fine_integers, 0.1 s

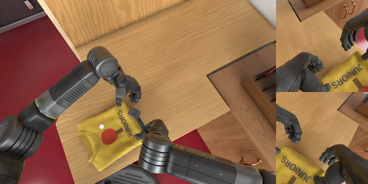R 430 -20 910, -11 47 -88, 72 -57 -40, 42, tips 15 18 125, 21 75 125, 4 76 125, -12 76 122, -28 77 109. L 522 67 910, -45 15 -88, -50 77 39, 42, tips 15 -18 124, 21 -75 126, 4 -75 125, -13 -76 121, -27 -78 109. Base. Camera 361 -37 1532, 32 11 -94, 22 -97 -3
43009,-2023,90976,-24184,-10680,-1237,4226,1528,1816,12473,2120,7513,12509,408,7569,12526,-1236,7562,12154,-2797,7750,10920,52164,6685,91025,8449,-25808,-4145,4185,1530,-1833,12433,2082,-7536,12556,408,-7498,12476,-1269,-7578,12135,-2711,-7757,10879,0,0,0

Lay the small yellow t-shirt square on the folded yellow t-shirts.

42547,-2016,93110,-24936,-11266,-1937,4235,1516,1828,12473,2117,7562,12539,371,7626,12592,-1233,7567,12150,-2788,7756,10917,52194,7274,93148,8386,-26347,-2725,4192,1516,-1857,12431,2085,-7590,12533,412,-7505,12472,-1335,-7558,12170,-2704,-7764,10875,8,-9,-2
